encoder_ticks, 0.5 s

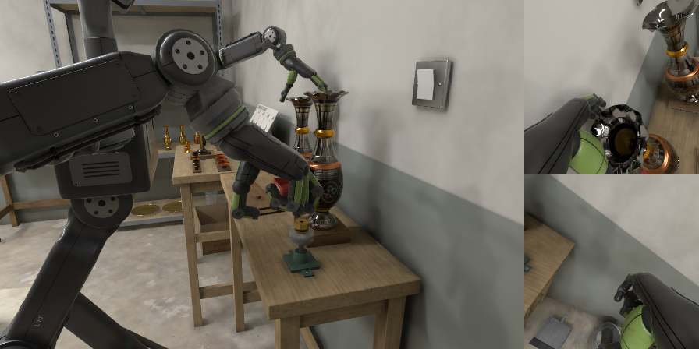R joints 98 117 -77 141 -97 75 -145, 284 -410 241, 0 0 -100, 99 -17 0, 26, tips 17 18 106, 16 76 108, 6 44 74, -10 40 66, -21 39 59. L joints 112 50 -92 84 105 -70 -3, 551 220 343, 0 0 -100, -77 64 0, 96, tips 15 23 118, 21 -123 113, 4 -115 120, -13 -115 117, -28 -109 99. Torso joints 448. Base. Camera 178 -793 429, 22 93 -30, 97 -23 -2
3168,3374,1169,3648,941,2899,399,26,17,18,106,16,76,108,6,44,74,-10,40,66,-21,39,59,3327,2613,1007,3008,3245,1252,2010,96,15,23,118,21,-123,113,4,-115,120,-13,-115,117,-28,-109,99,448,0,0,2048

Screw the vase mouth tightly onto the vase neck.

3168,3372,1171,3647,942,2901,399,26,16,18,106,16,76,108,6,44,74,-10,40,66,-21,39,59,3451,2518,857,3123,2963,1099,2856,96,15,22,118,21,-115,118,4,-115,121,-13,-116,116,-28,-113,96,447,0,0,2048
